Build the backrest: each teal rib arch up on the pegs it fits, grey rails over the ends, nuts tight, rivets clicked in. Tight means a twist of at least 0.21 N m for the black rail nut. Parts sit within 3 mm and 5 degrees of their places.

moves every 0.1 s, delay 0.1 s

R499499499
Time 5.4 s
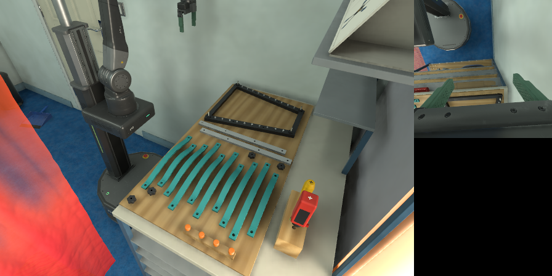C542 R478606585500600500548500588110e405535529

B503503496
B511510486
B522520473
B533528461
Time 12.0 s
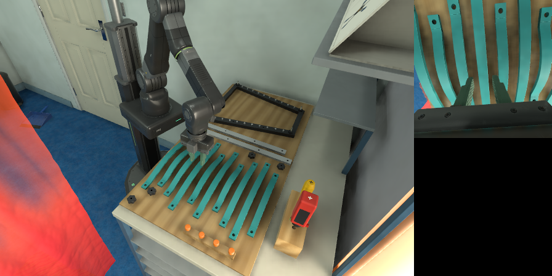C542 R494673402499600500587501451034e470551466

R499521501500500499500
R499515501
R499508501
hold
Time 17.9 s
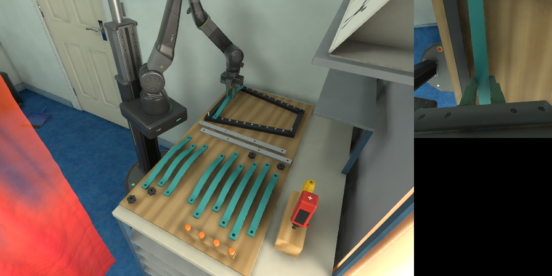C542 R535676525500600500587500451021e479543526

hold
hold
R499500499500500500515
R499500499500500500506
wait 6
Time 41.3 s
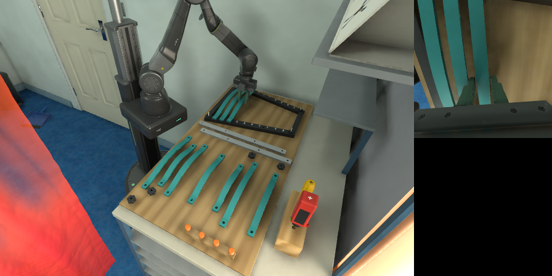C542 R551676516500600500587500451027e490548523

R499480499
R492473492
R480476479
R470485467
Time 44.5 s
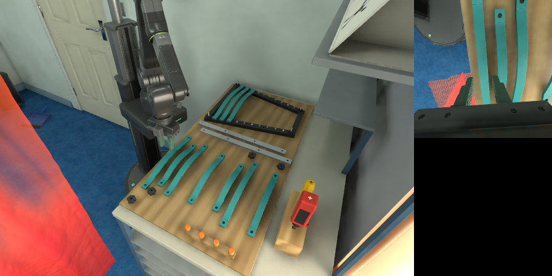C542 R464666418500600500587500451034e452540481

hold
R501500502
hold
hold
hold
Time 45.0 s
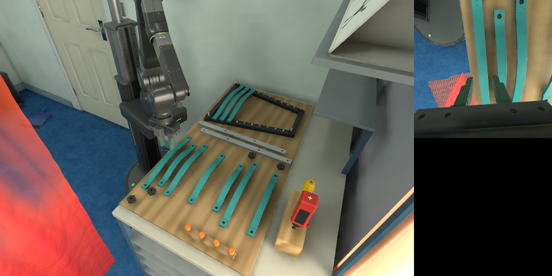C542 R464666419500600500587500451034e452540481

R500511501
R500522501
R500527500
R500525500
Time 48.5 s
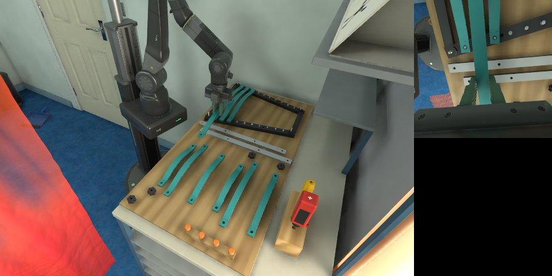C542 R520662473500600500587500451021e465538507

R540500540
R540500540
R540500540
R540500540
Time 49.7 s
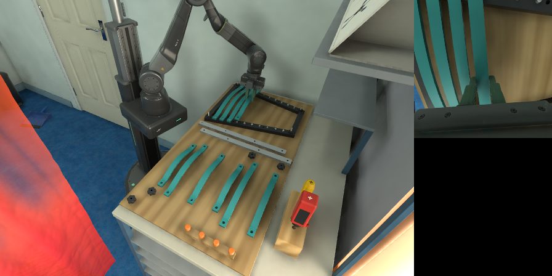C542 R559672512500600500587500451021e493550521

hold
hold
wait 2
R499500499
R498500499
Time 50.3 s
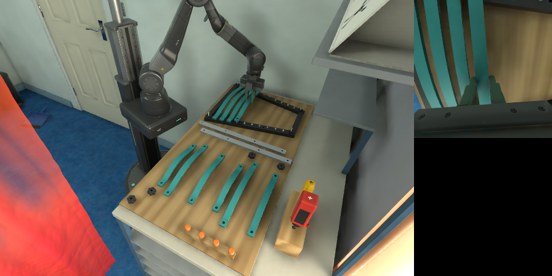C542 R559673511500600500587500451021e493550521

R498499499
hold
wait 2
R499500500
R499502500
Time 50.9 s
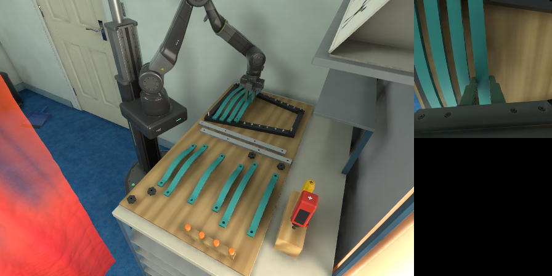C542 R559673511500600500587500451021e492550521

R499503500
R499504499
R499505499
R499505500
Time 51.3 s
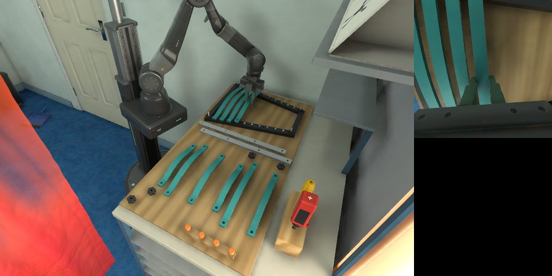C542 R559675511500600500587500451021e494551521

R499503500
R499501500
hold
hold
R499500500500500500514
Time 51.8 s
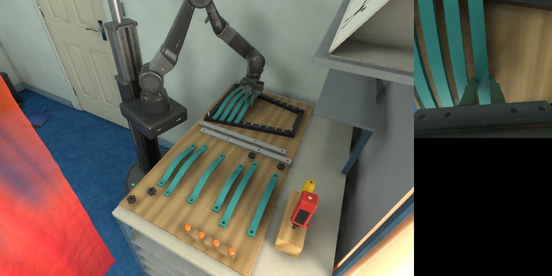C542 R559676511500600500587500451021e495551521

R499500500500500500506
hold
hold
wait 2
R498493499
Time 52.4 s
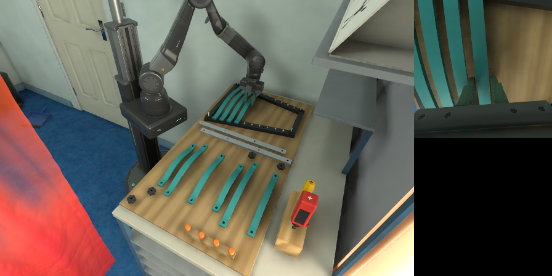C542 R559676511500600500587500451027e495551521

R498480499
R497472490
R494476471
R492485454
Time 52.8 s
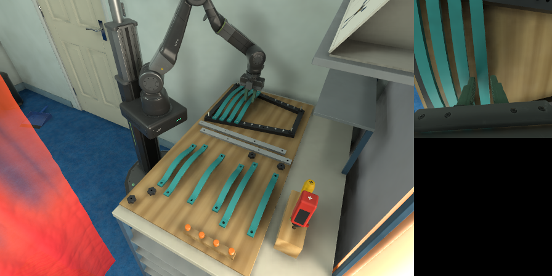C542 R558668508500600500587500452027e489547518

R491493447
R490498445500500500507
R489500445
R489500445
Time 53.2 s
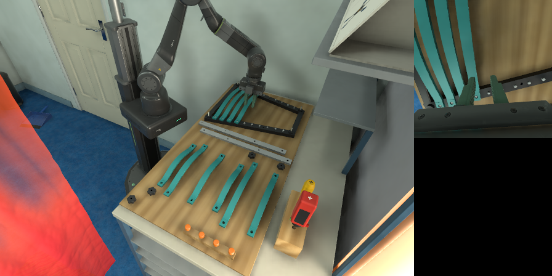C542 R554666486500600501587500451027e487547507

R490499445
R490499444
R489499444
R489499445
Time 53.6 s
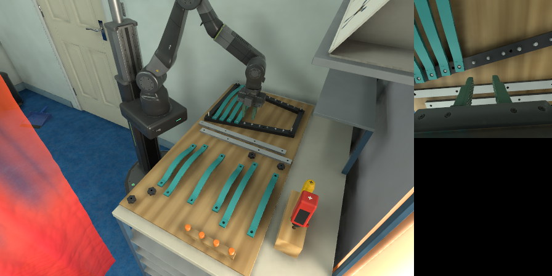C542 R550666462500600501587500451034e488549496

R489500446
R489500445
R489499445
R489499445499500500500
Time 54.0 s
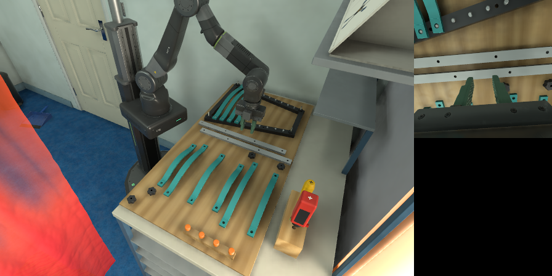C542 R545666438500600501587500451034e489552484

R489499446
R490499446
R490499445
R490500445
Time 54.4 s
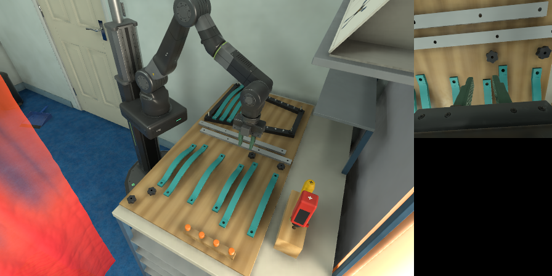C542 R541666414500600501587500452034e490558472

R489500446
R490499448
R491499451
R492499459
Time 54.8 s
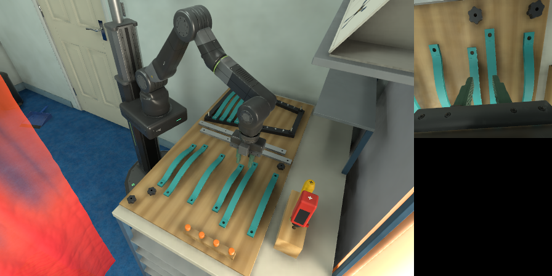C542 R536666391500600501587500451034e490567458

R494499470
R496499482
R498500493
R499499499
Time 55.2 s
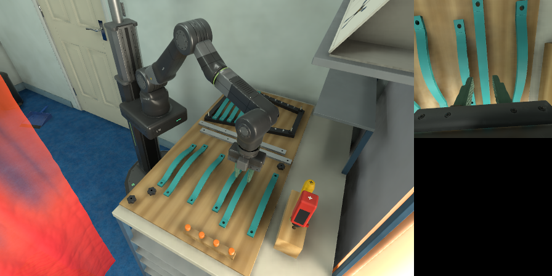C542 R534666379500600500587500451034e490571453

hold
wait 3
R500499502
R500499503
R500499502
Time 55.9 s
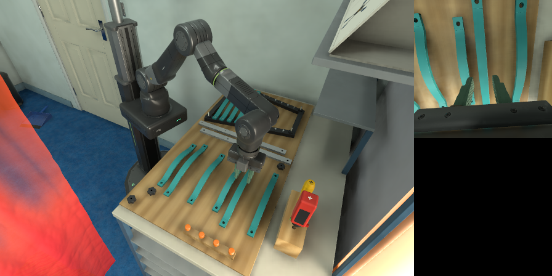C542 R534666379500600500587500451034e490571453

hold
hold
R499511501
R499523501
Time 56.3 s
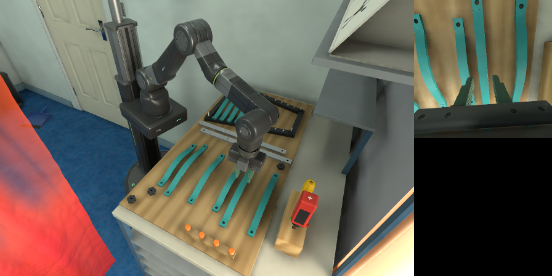C542 R534667380500600500587500451034e491572453

R500528501
R500524500
R499519501
R499515501
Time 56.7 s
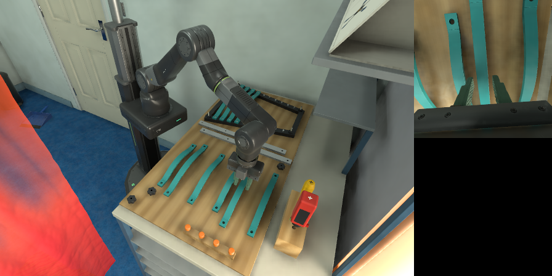C542 R534678380500600500587500451034e493576450

R500508501
hold
hold
R499499501500500500466
hold
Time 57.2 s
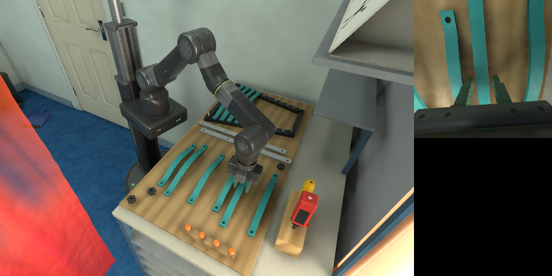C542 R535680380500600500587500451034e493577450

hold
hold
hold
hold
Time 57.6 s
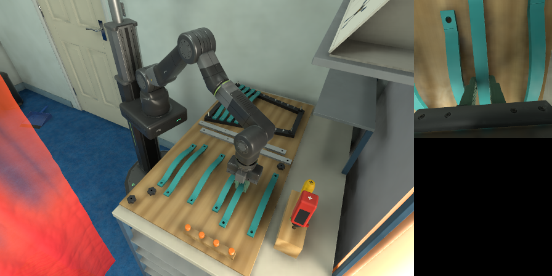C542 R534680380500600500587500451021e493577450

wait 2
R499485501
R500470502
R502457509
R504457520
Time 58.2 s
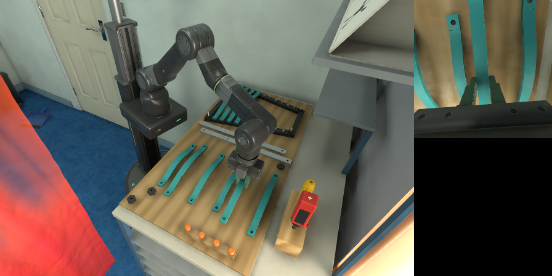C542 R535670381500600500587500451021e491572453

R507470535
R511487548
R513497555
R513499556
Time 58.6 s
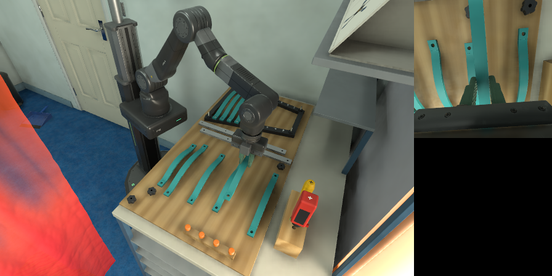C542 R540662399500600500587500452021e490562466

R512499555
R512499555
R512499555
R513499555
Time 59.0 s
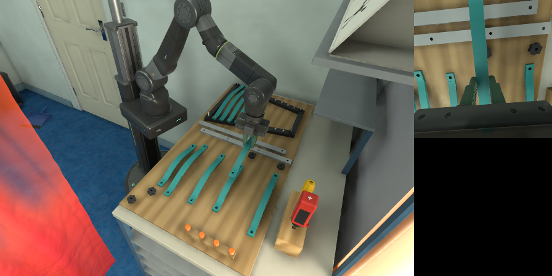C542 R545662423500600500587500451021e490555479

R512499555
R512499555
R512499555
R512499554
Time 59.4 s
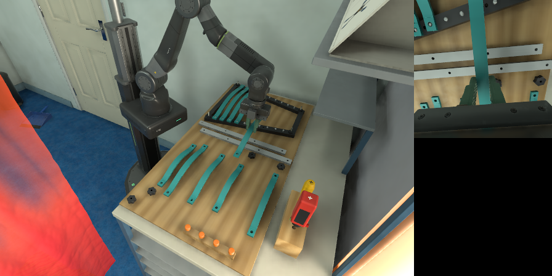C542 R551662446500600500587500451021e490551491

R512499554
R512499555
R512499555
R512499554
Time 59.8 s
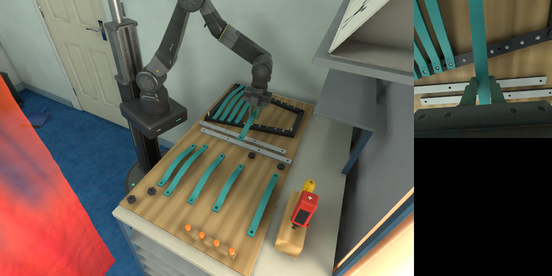C542 R557662470500600500587500451021e490549502

R512499554
R511499555
R511498555
R511501552
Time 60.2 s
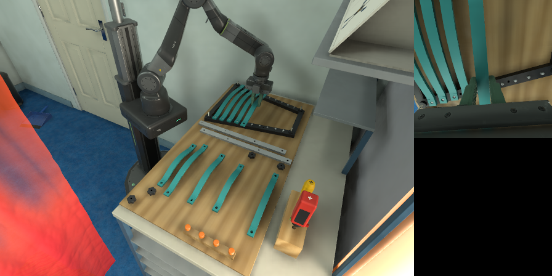C542 R563662493500600500587500451021e491549512

R509511543
R507522531
R503524516
R500520505
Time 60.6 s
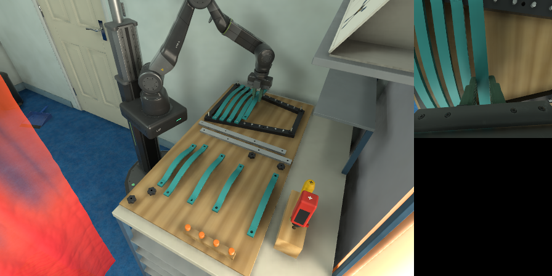C542 R567670507500600500587500451021e496552519

R499511500
hold
hold
hold
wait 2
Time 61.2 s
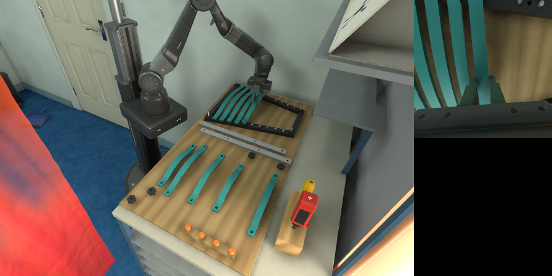C542 R567673507500600500587500451021e498553519

R498499499
R498499498
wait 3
R498500500
R498501500
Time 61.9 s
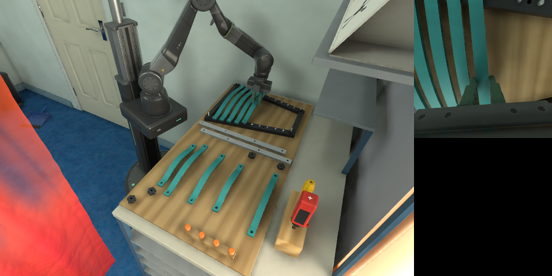C542 R567673507500600500587500451021e498553519

R499503500
R499504500
R499505500
R499505500
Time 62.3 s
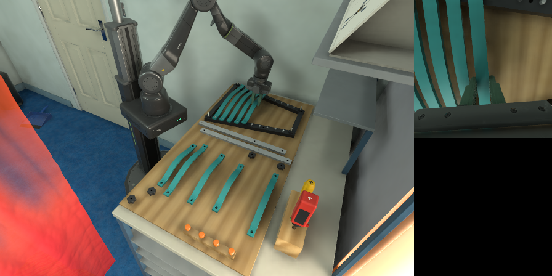C542 R567675507500600500587500451021e499554519

R499504500
hold
hold
R499500500500500500514
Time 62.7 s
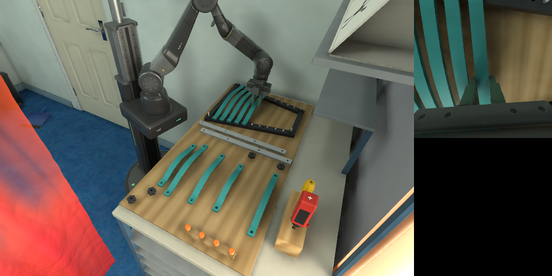C542 R567676507500600500587500451021e500554519

R499500500500500500506
hold
hold
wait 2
R498493500
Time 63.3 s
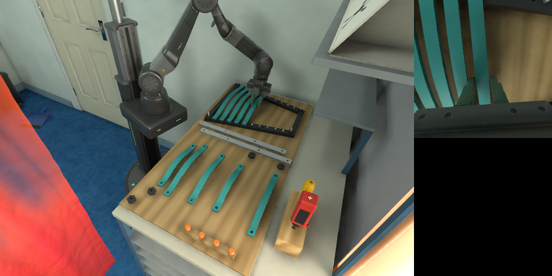C542 R567676507500600500587500451027e500555519

R498480499
R493473492
R482476478
R472484466
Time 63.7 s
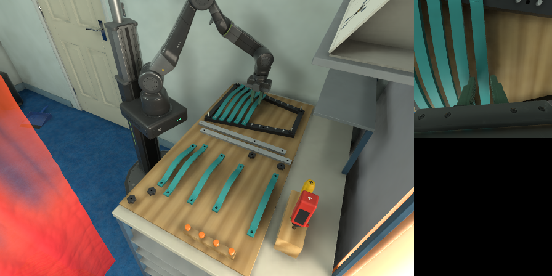C542 R565668505500600500588500452027e493550517

R466492460
R465498458500500500507
R465500458
R465500458
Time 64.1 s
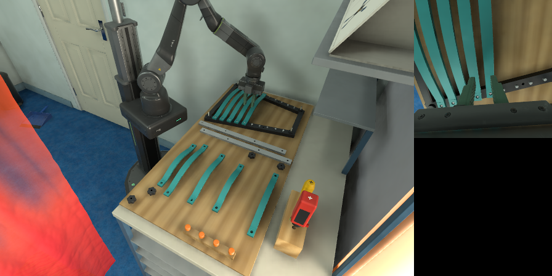C542 R551666488500600501587500451027e484545509

R464499458
R464499457
R465499458
R465500458
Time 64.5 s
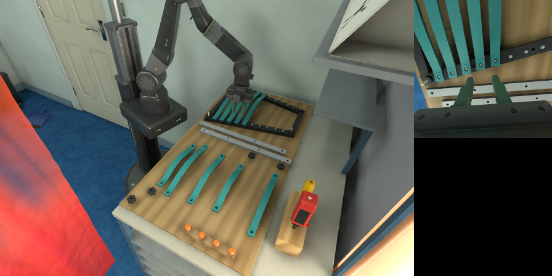C542 R536666470500600501587500451034e477542502

R465499458
R465499458
R465499458
R465500457
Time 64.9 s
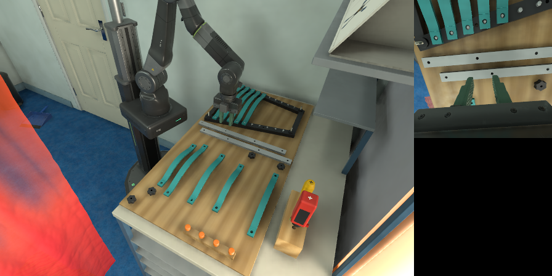C542 R521666452500600501587500451034e471541494

R465500457
R465500458
R466499458
R466499458
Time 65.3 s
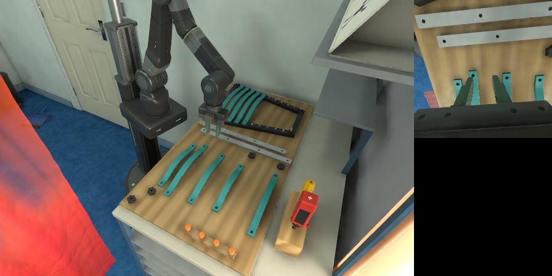C542 R506666434501600501587500451034e467542486

R465500458
R466500459
R469499462
R475499469
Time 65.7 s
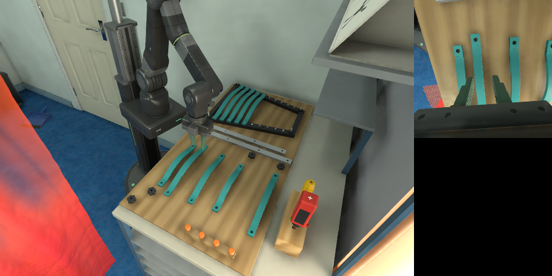C542 R491666416501600501587500451034e463544477

R481499477
R488500487
R495500495
R499499500
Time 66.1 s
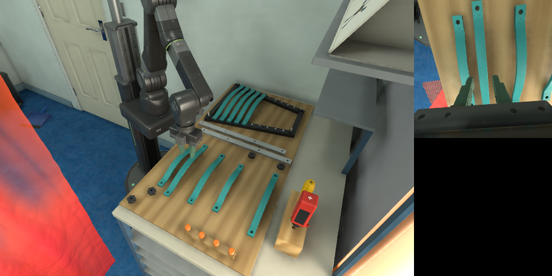C542 R484666407500600501587500452034e462545473

hold
hold
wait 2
R501499502
hold
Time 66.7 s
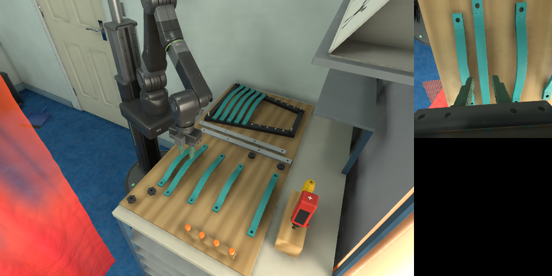C542 R484666407500600500587500451034e462545473

R500500502
hold
hold
R500511501
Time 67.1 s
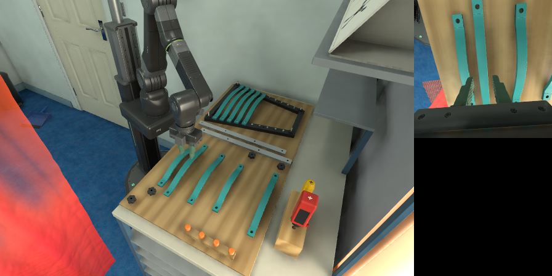C542 R484666408500600500587500451034e462545473

R500522501
R500527500
R499525500
R499520501
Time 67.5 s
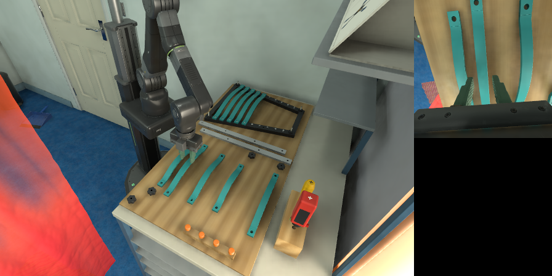C542 R484675407500600501587500451034e466549467

R499514502
R500508502
hold
hold
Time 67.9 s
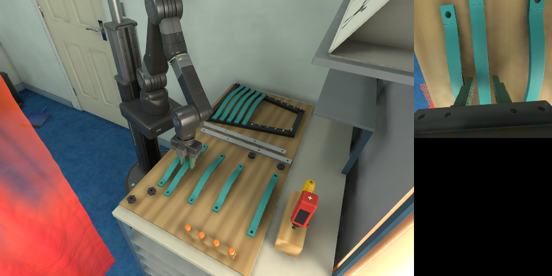C542 R484681408500600500587500451034e467551465

R499499500499500500466
hold
R500499501
hold
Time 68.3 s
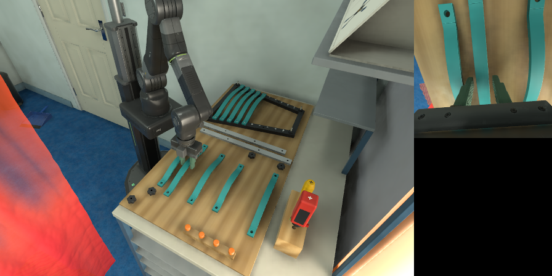C542 R484681407500600500587500451034e467551465

hold
hold
hold
hold
R499485501
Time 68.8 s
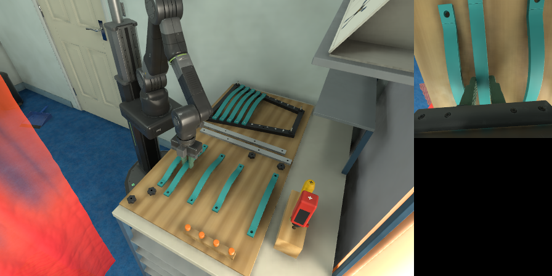C542 R484680407500600500587500451021e467551465

R500470502
R506458507
R514457515
R524471527
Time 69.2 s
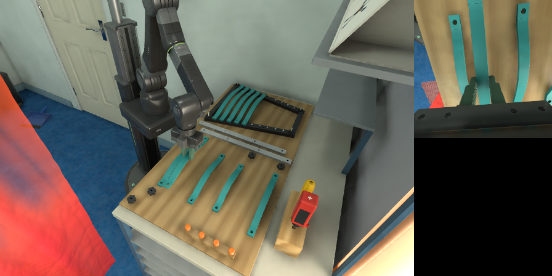C542 R487665410500600499587500451021e463544475

R533488537
R537497541
R538499542
R537500542
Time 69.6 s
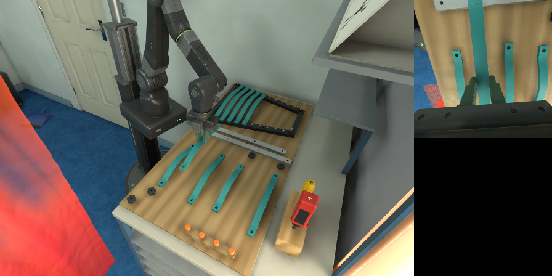C542 R502662427499600499587500451021e466542485

R537499542
R537499542
R538500541
R538500541
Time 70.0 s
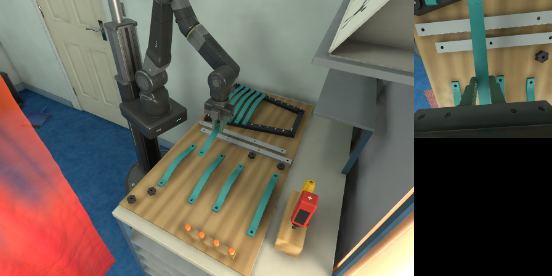C542 R519662444499600499587500451021e471541493

R538499541
R538499542
R538500542
R537500541
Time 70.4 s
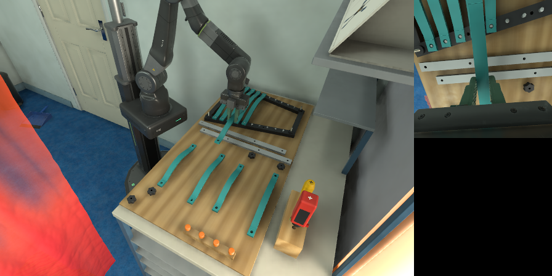C542 R536662462499600499587500451021e477543500

R537500541
R538500541
R538499541
R537499541
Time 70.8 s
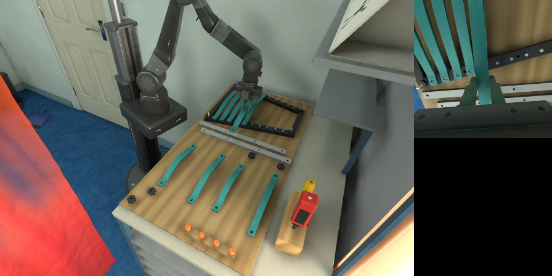C542 R552662479499600499587500451021e485546507

R537499541
R537500541
R536502539
R529511532
